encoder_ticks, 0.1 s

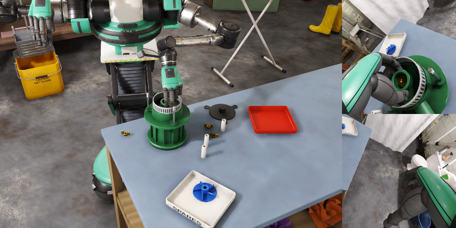R joints 127 82 -75 127 -84 98 -135, 362 -282 1239, 0 0 -100, 100 0 0, 96, tips 15 -12 123, 21 106 124, 4 106 125, -13 107 122, -28 104 102. L joints 77 50 -71 119 48 -86 67, 498 129 1002, 0 0 -100, -100 -5 0, 43, tips 15 -19 124, 24 -77 125, 5 -76 125, -10 -40 63, -21 -39 57. Torso joints 281. Base. Camera 1574 -8 1782, -78 11 -61, 13 99 1
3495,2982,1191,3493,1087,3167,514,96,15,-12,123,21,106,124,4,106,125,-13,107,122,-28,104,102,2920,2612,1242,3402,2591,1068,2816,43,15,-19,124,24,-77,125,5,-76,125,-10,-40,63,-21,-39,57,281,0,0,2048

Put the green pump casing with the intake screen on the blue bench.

3496,2983,1192,3494,1088,3168,514,96,15,-12,123,21,106,124,4,106,125,-13,107,122,-28,104,102,2936,2609,1256,3403,2610,1050,2809,28,20,-65,105,21,-51,119,6,-52,117,-10,-40,60,-20,-40,55,281,0,0,2048
